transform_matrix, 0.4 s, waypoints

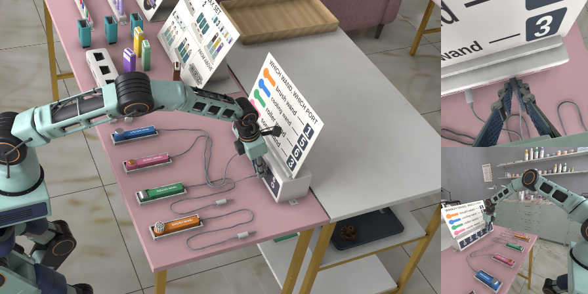R 749 -112 63, 33 -1 -94, -1 -100 1, 14. Base. Camera -46 -1257 1465, 35 63 -69, 91 -39 11
matrix: 0.944 -0.005 0.331 0.749 -0.002 -1.000 -0.009 -0.112 0.331 0.008 -0.944 0.063; gripper: 0.014
base: 0.000 0.000 0.000

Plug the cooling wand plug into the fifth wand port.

matrix: 0.941 -0.005 0.339 0.749 -0.002 -1.000 -0.009 -0.112 0.339 0.008 -0.941 0.063; gripper: 0.036
